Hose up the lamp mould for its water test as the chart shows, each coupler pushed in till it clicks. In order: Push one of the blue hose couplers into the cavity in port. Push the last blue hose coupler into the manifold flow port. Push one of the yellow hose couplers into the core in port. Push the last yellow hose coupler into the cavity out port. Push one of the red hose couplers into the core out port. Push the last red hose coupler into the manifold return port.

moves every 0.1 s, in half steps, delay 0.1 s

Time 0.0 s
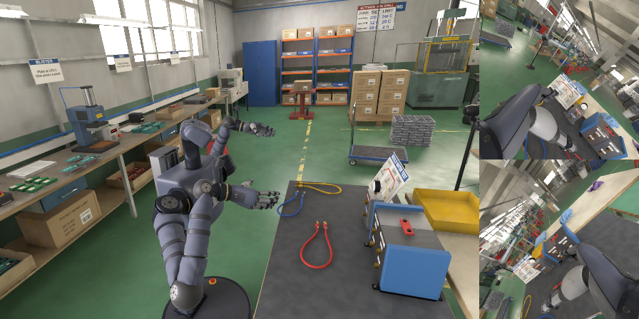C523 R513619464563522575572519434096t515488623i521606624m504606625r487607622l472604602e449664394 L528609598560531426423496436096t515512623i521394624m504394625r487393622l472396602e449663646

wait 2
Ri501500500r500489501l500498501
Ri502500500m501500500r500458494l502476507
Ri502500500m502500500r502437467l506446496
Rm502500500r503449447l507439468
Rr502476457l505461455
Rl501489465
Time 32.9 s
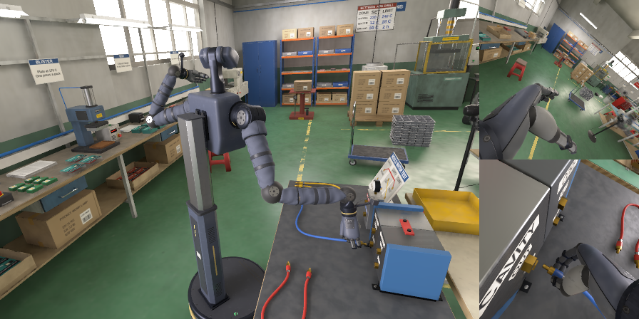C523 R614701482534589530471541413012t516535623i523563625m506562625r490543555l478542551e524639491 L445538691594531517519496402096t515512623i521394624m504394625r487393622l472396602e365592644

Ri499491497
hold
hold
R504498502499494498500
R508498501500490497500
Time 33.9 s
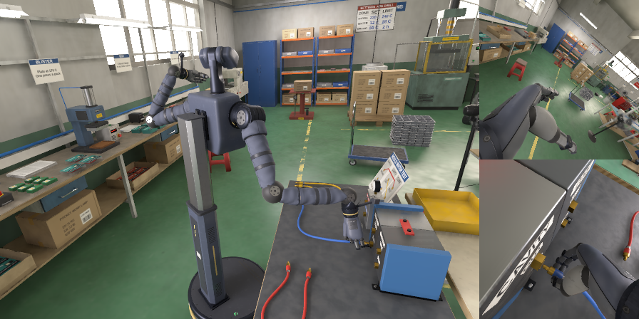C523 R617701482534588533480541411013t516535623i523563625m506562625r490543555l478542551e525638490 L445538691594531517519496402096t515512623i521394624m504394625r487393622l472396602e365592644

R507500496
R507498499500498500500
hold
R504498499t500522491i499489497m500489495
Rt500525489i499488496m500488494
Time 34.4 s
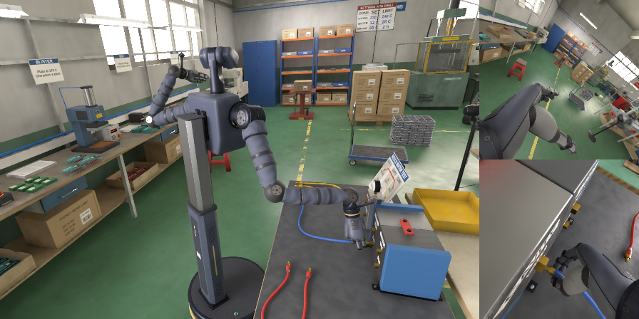C523 R618701481534588533480541411013t516535623i523563625m506562625r490543555l478542551e526638490 L445538691594531517519496402096t515512623i521394624m504394625r487393622l472396602e365592645

Rt501527487i498486495m500486493
Rt501527488
hold
hold
R506500500
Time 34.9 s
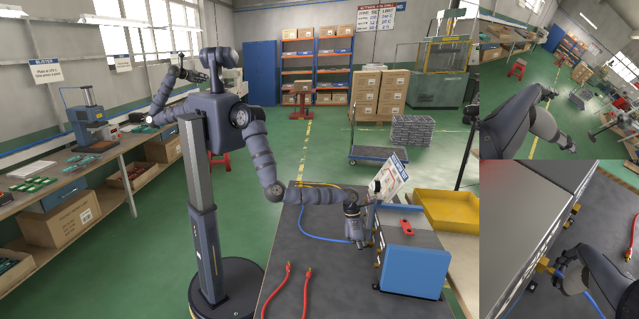C523 R618701481533588533480540411012t515535623i523563625m507562625r490543555l478542551e527638490 L445538691594531517519496402096t515512623i521394624m504394625r487393622l472396602e365592645

R507500499
hold
R506498500
hold
hold
R498498501
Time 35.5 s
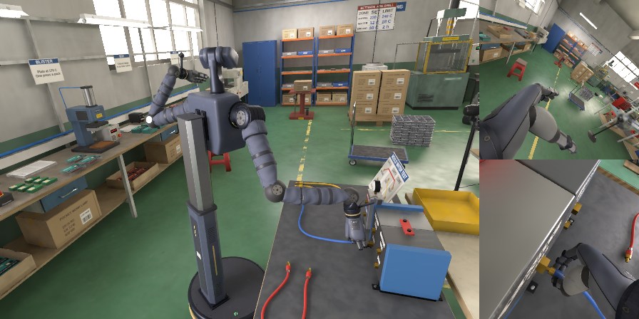C523 R618701481533588533480540411012t515535623i523563625m507562625r490543555l478542551e527637490 L444538691594531517519496402096t515512623i521394624m504394625r487393622l472396602e365592645

R494498502
R490500504
R488500505
Rt502524489i499489496m499488494
R494500502t501519493i499492498m499490496
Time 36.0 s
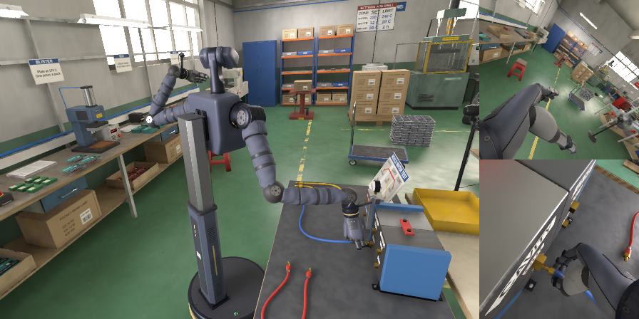C523 R617701482534588533481541411012t515535623i523563625m507562625r490543555l478542551e525638490 L445538691594531517519496402096t515512623i521394624m504394625r487393622l472396602e365592644

hold
hold
Ri499491497
hold
hold
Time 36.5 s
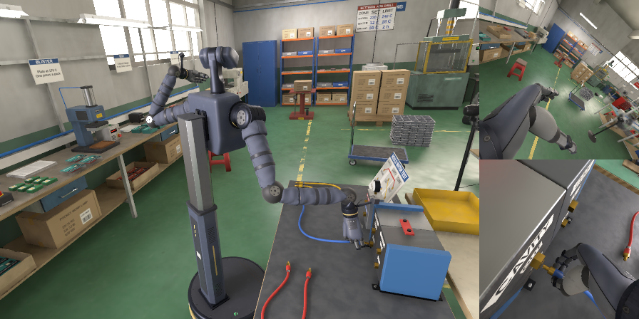C523 R616701482534588533481541411013t516535623i524563625m507563625r490543555l478542551e524638489 L445538691594531517519496402096t515512623i521394624m504394625r487393622l472396602e365592645

R497498500498502491500
R497498500498502486500
R499498498498502489500
R505498496
R509500498
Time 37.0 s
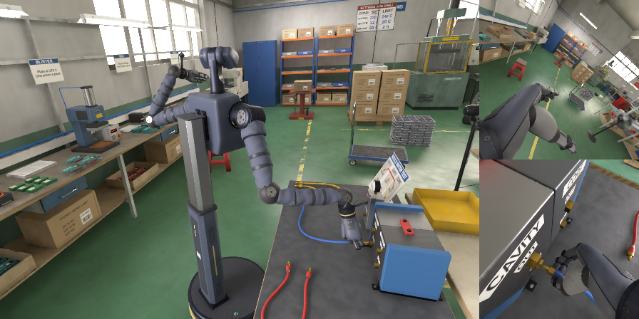C523 R616701482540586531482541410013t516535624i524563625m507563625r490543555l478542551e521639490 L445538691594531517519496402096t515512623i521394624m504394625r487393622l472396602e365592645

R509500498
R507500499
R509498498t503522491i498490497m499488495
Rt504525489i498489496m499487494
Rt505528487i498487496m499485493
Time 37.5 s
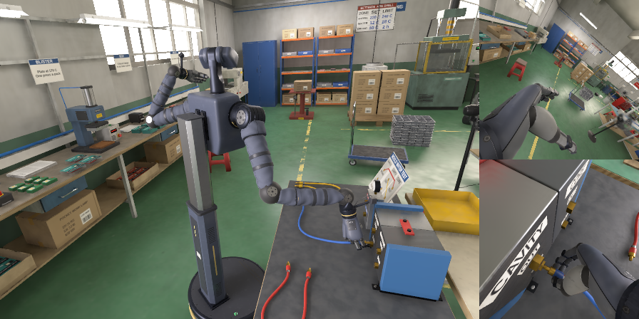C523 R617701481540586531482541410012t515535623i524562625m506563625r490543555l478542551e522639490 L444539691594530517519496402096t515512623i521394624m504394625r487393622l472396602e365592645

hold
hold
R502498499
R498498501
R496500501
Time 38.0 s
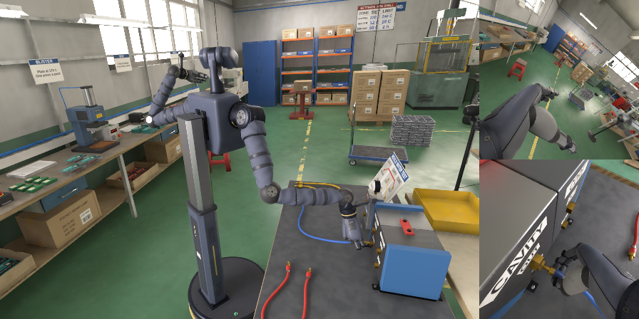C523 R617701482541586531482541410012t515535623i524563625m506563625r490543555l478542551e522639490 L444539691594531517519496402096t515512623i521394624m504394625r487393622l472396602e365592645

R493500501
R494500502t502520492i498490496m500489495
R496500501t502518493m500490495
hold
R498500501i498490497
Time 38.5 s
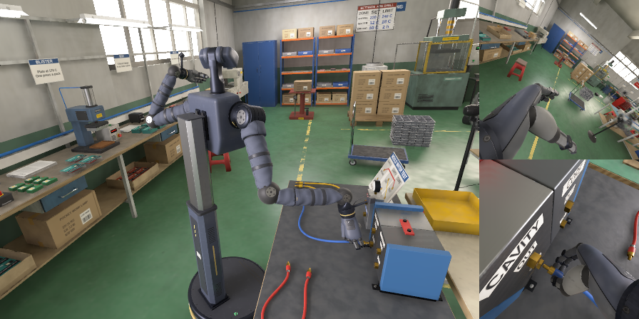C523 R616701482541586531482541410012t517535623i524563625m507562625r490543555l478542551e521639490 L445538691594531517519496402096t515512623i521394624m504394625r487393622l472396602e365592644

hold
hold
hold
R502500499501496504500
R502500499502492509500
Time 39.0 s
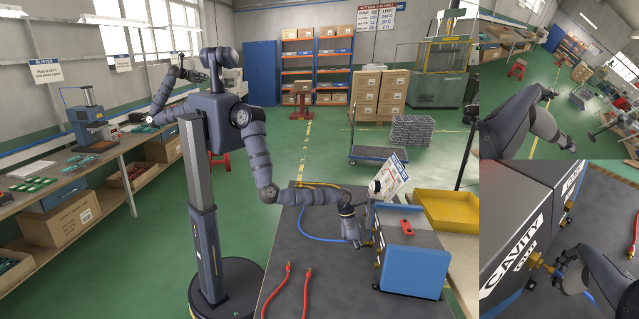C523 R616701482540586531482541410013t517535623i524564625m507562625r490543555l478542551e520639490 L445538691594531517519496402096t515512623i521394624m504394625r487393622l472396602e365592645

R504498499501490510500
R504500499501490510500
R506500498
R506500498t500519493m499491496
R507498496
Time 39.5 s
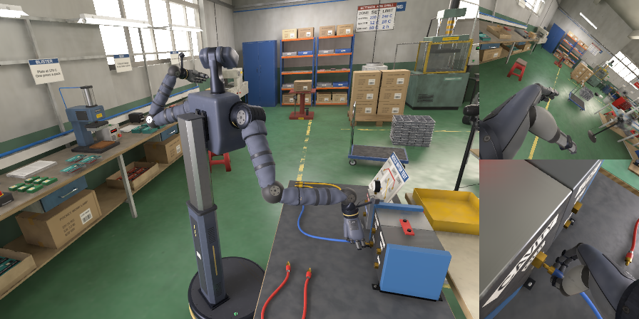C523 R617701482532588534486540410013t518535623i524564625m507562624r490543555l478542551e524638489 L445538691594531517519496402096t515512623i521394624m504394625r487393622l472396602e365592645

R509498498
R507500499
R504500499
Rt500519492
Rt501522491i499489497m500490496
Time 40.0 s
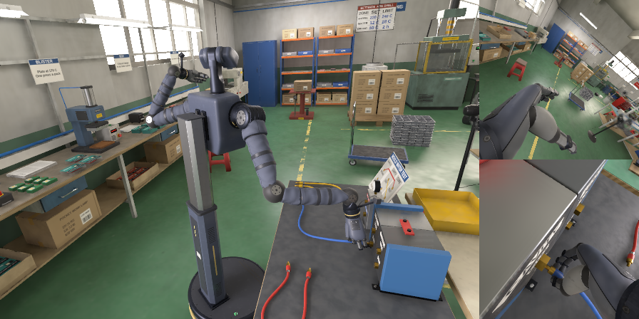C523 R618701481532588534486540410013t517535624i523563625m506562625r490543555l478542551e526637489 L445539691594531517519496402096t515512623i521394624m504394625r487393622l472396602e365592645

Rt501525489i498487496m500488495
Rt502528487i498486495m500487494
hold
R504500499
R506500498
hold
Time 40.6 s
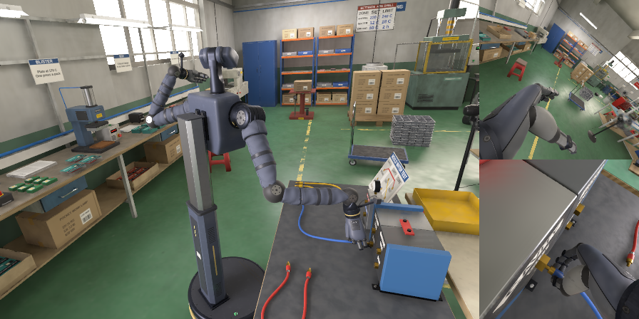C523 R618701481532588534486540410012t516535623i524563625m507562625r490543555l478542551e526637489 L445539691594531517519496402096t515512623i521394624m504394625r487393622l472396602e365592645

R507500499
hold
hold
hold
R507498499
R510498499
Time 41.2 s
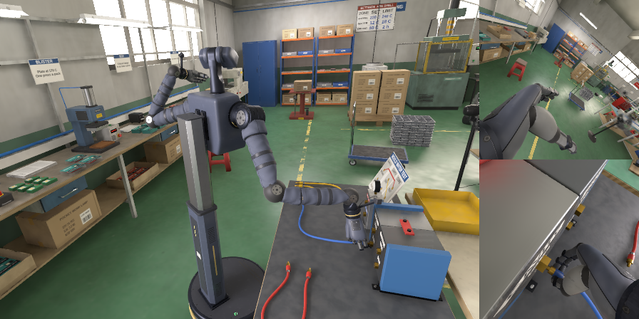C523 R618701481532588534485540410012t516535623i524563625m507562625r490543555l478542551e527637489 L444539691594531517519496402096t515512623i521394624m504394625r487393622l472396602e365592645

R513498497
R516498497
R514500498
R511500498
R511498498
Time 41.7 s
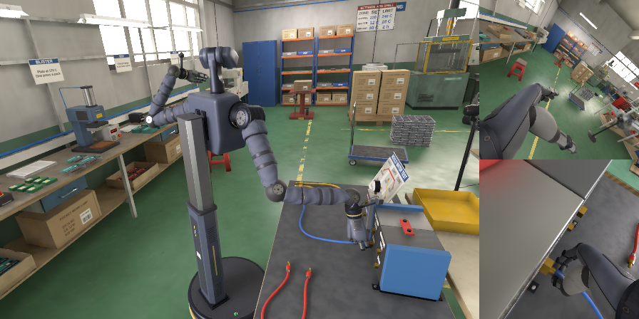C523 R619701481531589534485540410012t515535623i523563625m507562625r490543555l478542551e528637489 L444539691594531517519496402096t515512623i521394624m504394625r487393622l472396602e365592645

hold
hold
R508500501499504498500t503521491i499490497m499489495
R504500502499508498500t501507498i500497499m500496499
R495502504502516499500t500499500i500501500m500501500
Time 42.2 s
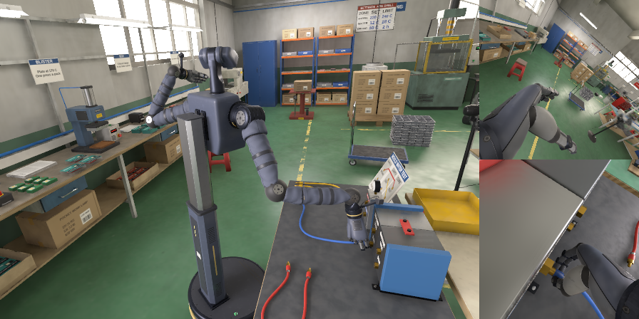C523 R620701481532589533483540410012t515535623i524563625m506562625r490543555l478542551e528637490 L444539691594530517519496402096t515512623i521394624m504394625r487393622l472396602e365592645

R485504505502526499500t500498500i500502500m500502500
R478506506500530500500t500497500i500503500m500503500e489510512
R474506507500530500500i500503500m500503500
R474506507501528502500i500501500m500502500
R476506505501526502500i500499500
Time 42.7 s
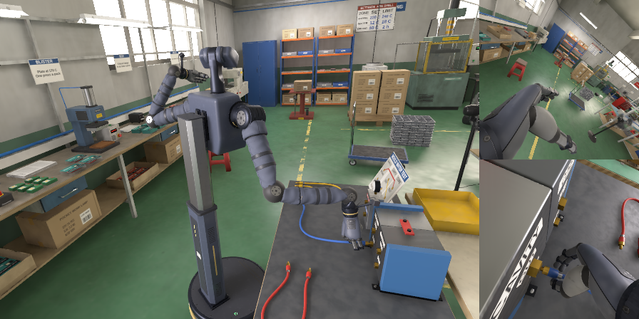C523 R615702482540588525463541416021t515530624i524566625m507566625r490543555l478542551e526639493 L445539691594531517519496402096t515512623i521394624m504394625r487393622l472396602e365592644

R487504503500518500500t500501499
Rt500499500r500500501
R500500500
hold
Rt500502500i500497500m500496500r500497510l501497509
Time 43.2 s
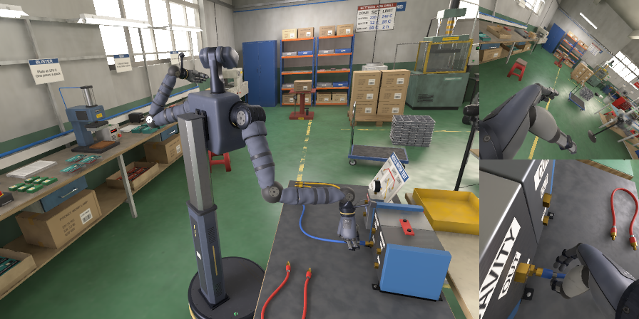C523 R613703482542588521455541421022t515529624i524565625m507566625r490543556l478542551e524641495 L445539691594531517519496402096t515512623i521394624m504394625r487393622l472396602e365592644

Rm500495500
Rt500503500i500497500
Rt500498500i500496500m500495500
Rm500495500
Ri500496500m500495500
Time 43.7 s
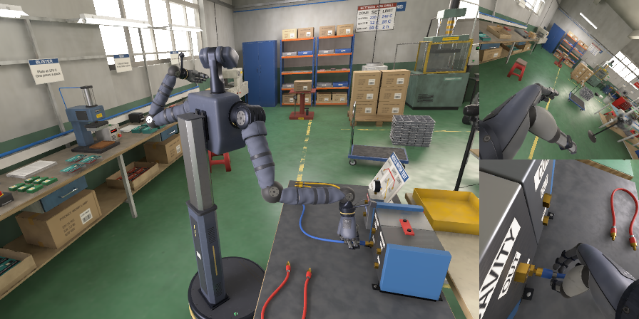C523 R613703482542588521455541421016t515529624i524561625m507560625r490540566l479539560e524641495 L445539691594531517519496402096t515512623i521394624m504394625r487393622l472396602e365592644

Ri500496500m500495500
Ri500496500m500495500
Ri500496501m500495500
Ri500496500m500494499
Ri500495500m500494500
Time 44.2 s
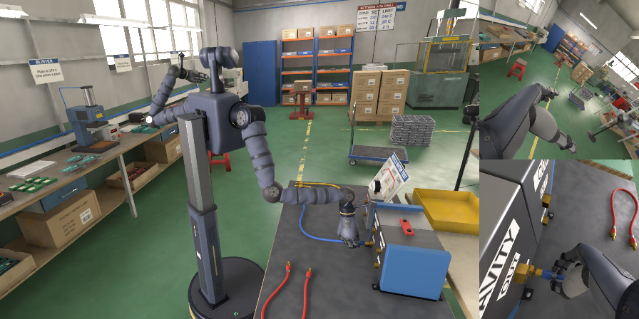C523 R613703482542588521455541421012t515527624i524555626m507554626r490540566l479539560e524641495 L445538691594531517519496402096t515512623i521394624m504394625r487393622l472396602e365592644

Ri500494499m499493499
Rt500501500i500495499m499499499
Rt501508499i499497499m499495497
Rt502520495i497492496m499489494r500501498l500500498
Rt503530490i496487494m498484492r500500497
Rt503533487i496485493m498483490r500500497l501500497
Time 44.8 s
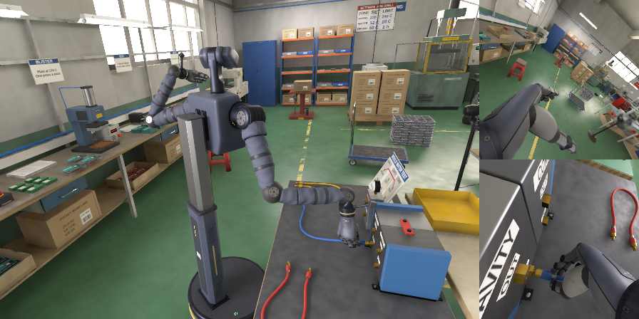C523 R613703482542588521455541421008t515527624i524551625m507551626r490540566l479539559e524641495 L445538691594531517519496402096t515512623i521394624m504394625r487393622l472396602e365592644

Rr500500497
R503500500t503533487i494485493m497483490r500500497l501501497
R506500500r500500497
R507500499i495484493m498482490r500500497l500500498
R513500497t504533487r500501497l500500498
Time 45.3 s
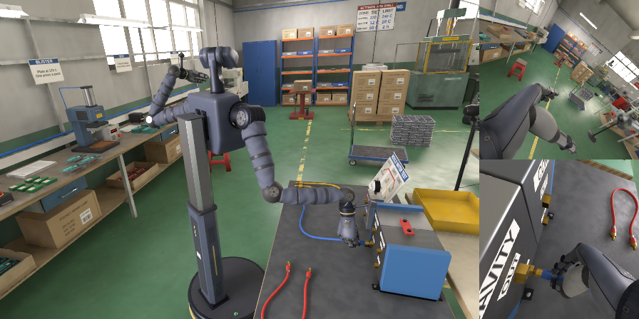C523 R613703482542588521455541421006t515529624i522550625m506550626r490540561l479540555e525641495 L445538691594531517519496402096t515512623i521394624m504394625r487393622l472396602e365592644

R517500496
R523498493t504534487i496483492r500501498l500501498
R530498492
R535498491
R537496491r499501499l500501499
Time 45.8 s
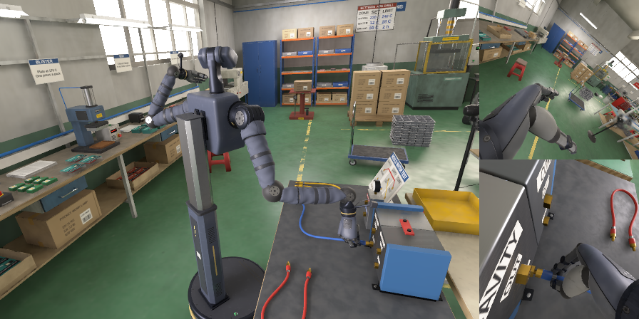C523 R613703482541589522454540421006t515528624i524549625m507550626r490541557l479541552e527641495 L443539692594530517519496402096t515512623i521394624m504394625r487393622l472396602e365592644

R533498492
hold
R524498498i494485493r500501499
R511498501
R503498503
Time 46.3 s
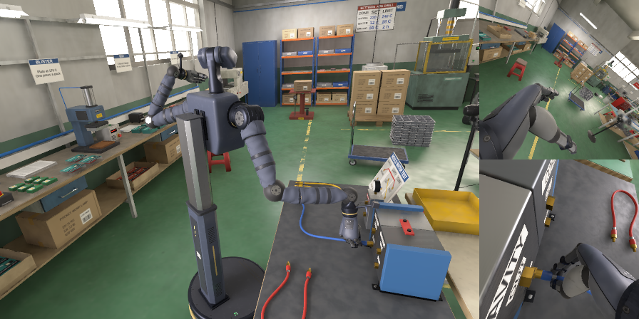C523 R614703481541589522454540421006t515528624i525549625m507550626r490542556l478542551e528641495 L443539692594530517519496402096t515512623i521394624m504394625r487393622l472396602e365592644

R497498505
R495498507t504535486i493484492m497482490r500501500
hold
hold
hold
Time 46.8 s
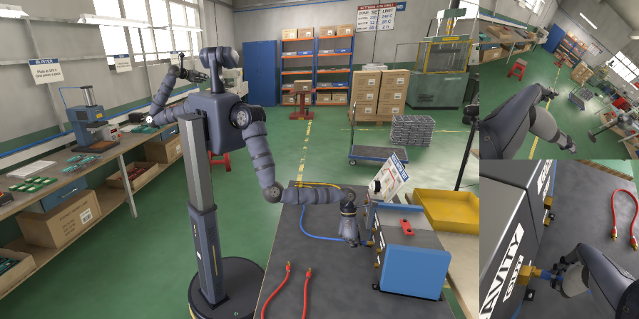C523 R614702481542588521454541421006t515528625i525549625m507550626r490543556l478542551e525641495 L445538691594531517519496402096t515512623i521394624m504394625r487393622l472396602e365592644

hold
R498500504t503533488i494487494m497485491
Rt501519494i497498498m499498496r500498504l500500502
R498498501t500503499i499514500m499513499r500496506l501497505
R499498498t500497500i501518501m499517499r500498505l501498505
R495498497t500494500i500517500m499516499r500500503l500499503
R493494495500498500500t500494500i499510500m499509500r500500502l500500502
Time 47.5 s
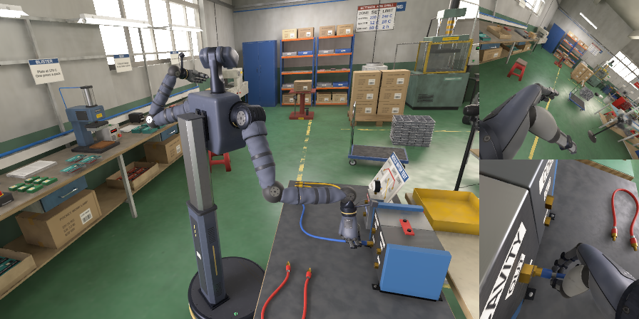C523 R614702482542588521455541421015t515530624i525560625m507561625r490540561l479539555e525641495 L445539691594531517519496402096t515512623i521394624m504394625r487393622l472396602e365592644

R485480495498494501500t500498500i498503499m500502500r500500502l500500502
R475466495497486503500i499500500r500500502
R466454500493472504500i500499500r500500502l500500502e458484460
R463452509485460505500r500500502e454478453
R466460524478454506500e462478459
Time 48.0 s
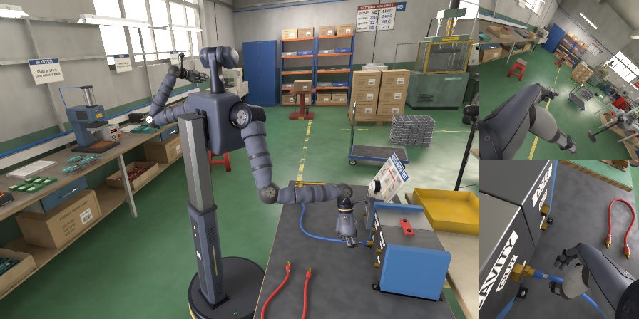C523 R609696481538590523463538415029t515525624i523569625m506569625r490540564l478539558e519640490 L445538691594531517519496402096t515512623i521394624m504394625r487393622l472396602e365592644

R472472540473452505500e471482470
R479482555467454502500e479486479
R480488565465456499500e486488483
R479492576465456496500
R476494582466454495500
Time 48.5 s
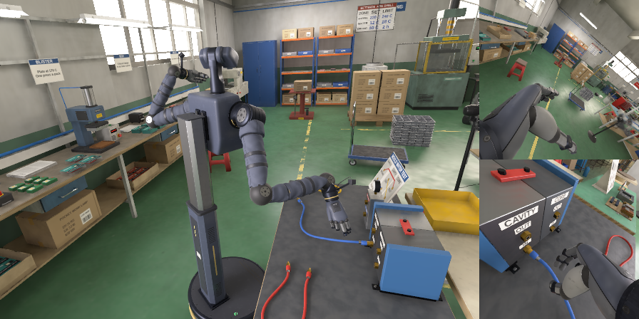C523 R601689492528595512502512401028t515525624i524568625m507569625r490540566l478539559e512635482 L445538691594531517519496402096t515512623i521394624m504394625r487393622l472396602e365592645

R475496590469454492500
R475498596472452489500e500500500
R474500607477450488500e504502502
R471500613482450492500e505504506
R470502616490450495500e508506509
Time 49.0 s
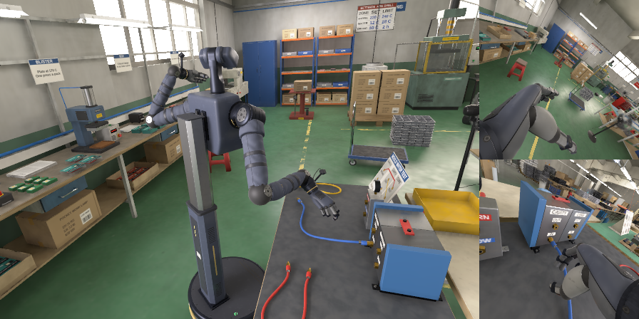C523 R594687516534594498544482412028t515525624i524568625m507569625r490540566l478539559e511635482 L445539691594531517519496402096t515512623i521394624m504394625r487393622l472396602e365592645

R472502614496448498500e511506509
R473504613498448501500e515506508
R473506613501448507500e522506510
R474510610503446513500e528504511
R477512607504446517500e535502510
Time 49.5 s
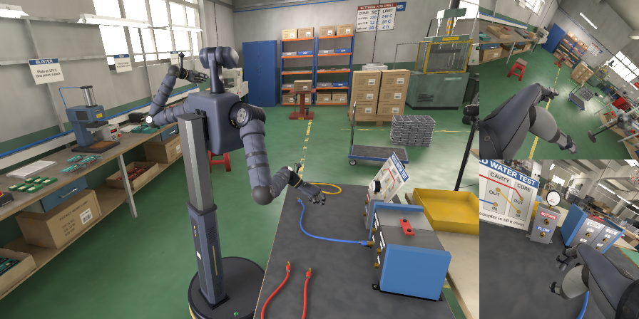C523 R586688547533594509579478443028t515525624i524568625m507569625r490540566l478539559e515637485 L445538691594531517519496402096t515512623i521394624m504394625r487393622l472396602e365592644

R479514601504446520500e542500512
R482518595504446520500e549500513
R484522583500446518500
R488522571499448517500
R493522553499454511500
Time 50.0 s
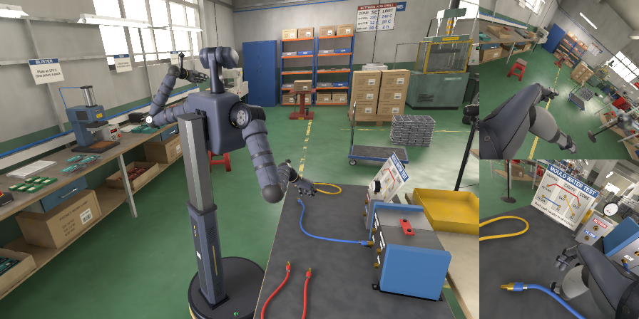C523 R579693574509597521599493488028t515525624i524568625m507569625r490540566l478539559e526638489 L445539691594531517519496402096t515512623i521394624m504394625r487393622l472396602e365592645

R496524535500460506500
R497526521501470502500
R498526513502480499500
R498518507500490500500
R501510504
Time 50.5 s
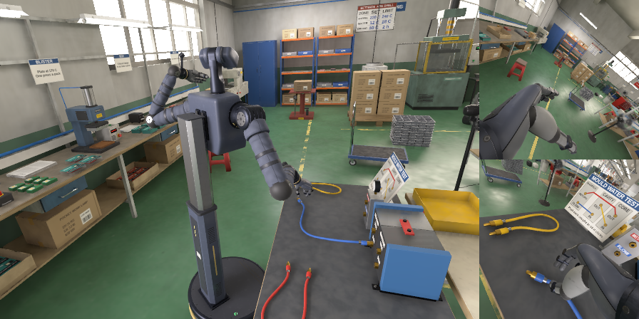C523 R577699583498598521598497520028t515525624i524568625m507569625r490540566l478539559e533636491 L445538691594531517519496402096t515512623i521394624m504394625r487393622l472396602e365592645

R501504502
R500502500
R500500500
hold
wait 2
R498508510
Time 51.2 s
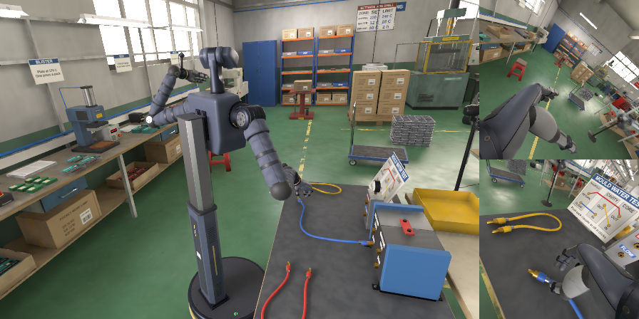C523 R577701584498598521598498521028t515525624i524568625m507569625r490540566l478539559e533637492 L445538691594531517519496402096t515512623i521394624m504394625r487393622l472396602e365592645

R494518521
R492528528500502500500e494518529
R494536526
R494538518
R498534510
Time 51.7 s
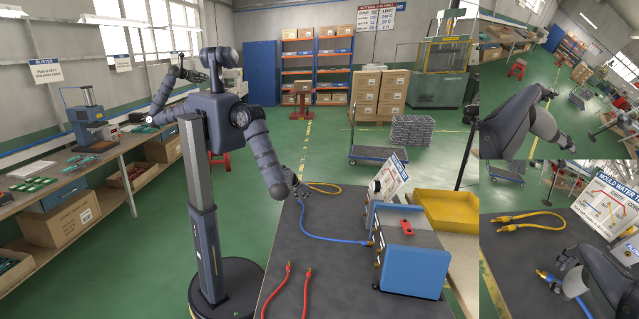C523 R575706589498598520598498521028t515525624i524568625m507569625r490540566l478539559e531640497 L445538691594531517519496402096t515512623i521394624m504394625r487393622l472396602e365592644

R500528503
R500522500
R499514498
hold
R499506498
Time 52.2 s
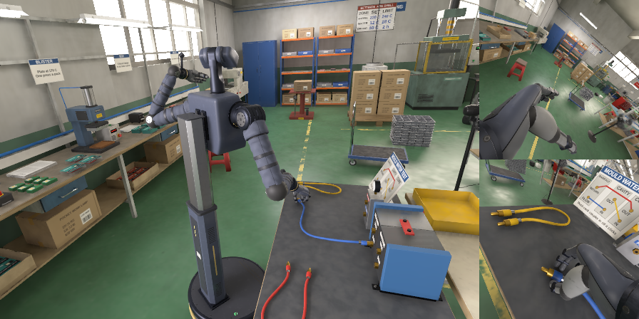C523 R575713590498598521598497521028t515525624i524568625m506568625r490540566l478539559e530642500 L445538691594531517519496402096t515512623i521394624m504394625r487393622l472396602e365592644

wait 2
Rt500505500i500495500m500496501
R499504498
Ri500495500
Rt500504500i500495500m500495500
Rt500504500m500494500
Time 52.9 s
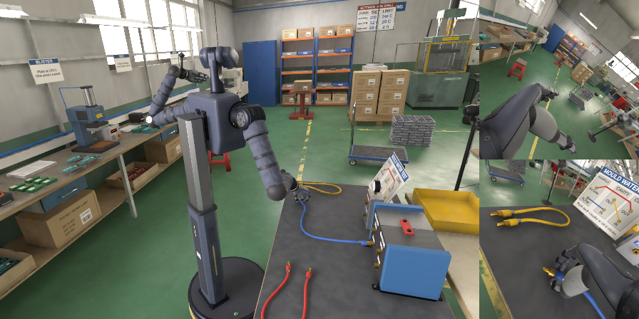C523 R576713590499598521598497521021t515529624i524564625m507567626r490540566l478539559e530642500 L445539691594531517519496402096t515512623i521394624m504394625r487393622l472396602e365592644

hold
Rt500507498i499496499m499496498
Rt502521492i498489496m499490495r500500498l501500498
Rt504532486i497483493m499485493r500500497
Rt503527488m499488495l501501497
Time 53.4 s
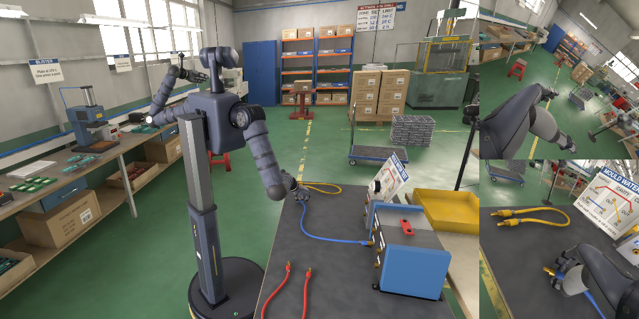C523 R576713590499598521598497521014t515533624i524561626m506563625r490540565l478539559e530643500 L445539691594531517519496402096t515512623i521394624m504394625r487393622l472396602e365592644

Rm499487495r500500497
Rt503526489m499488495r500500497l500500498
Rt503525490l500500498
R497492497500504500500t504527488i497482493m499487495r500500497l500500498
R497472497498510501500t504528488l500501498
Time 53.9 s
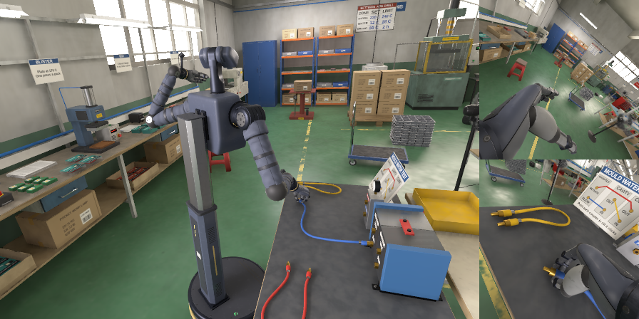C523 R575713590498598521598497521013t515534624i523561625m506563624r490540561l479540555e530643500 L445539691594531517519496402096t515512623i521394624m504394625r487393622l472396602e365592644

R502454499501520502500t504526490i498484494m500489496r500501497l500501498
R503450497501528502500t503520493i499486495m500492497l500501498e490508506
R506456492502534499500t503521492m500491496r500501498l500501498e484510512
R511462488502536499500t503525490i497484494m500489495
R513470481502538499500t504528488i497483494m500487495r499501499
